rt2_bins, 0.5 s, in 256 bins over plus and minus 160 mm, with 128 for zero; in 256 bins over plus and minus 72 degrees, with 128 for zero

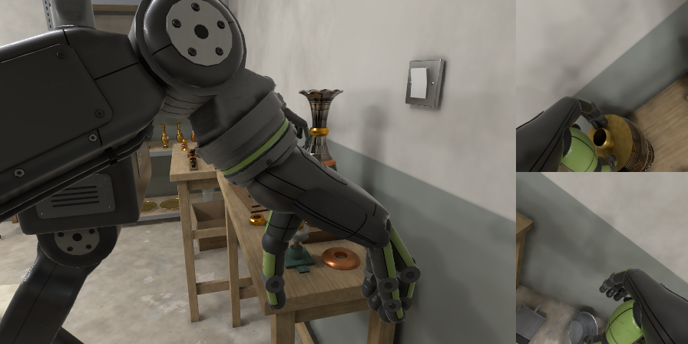R 287 -414 245, 0 0 -100, 99 -17 0, 69, tips 15 5 125, 21 89 126, 4 89 125, -12 90 122, -27 89 109. L 540 370 185, -2 -1 -100, -100 5 2, 45, tips 15 -17 124, 24 -77 126, 7 -78 125, -10 -40 65, -21 -39 58. Base. Camera 178 -633 429, 22 93 -30, 97 -23 -2

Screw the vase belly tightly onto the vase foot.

0 128 128 128 128 128 128 70 128 128 128 128 128 128 128 128 128 128 128 128 128 128 128 128 128 128 130 128 222 141 128 128 128 128 129 128 127 129 128 128 128 128 128 128 129 128 128 128
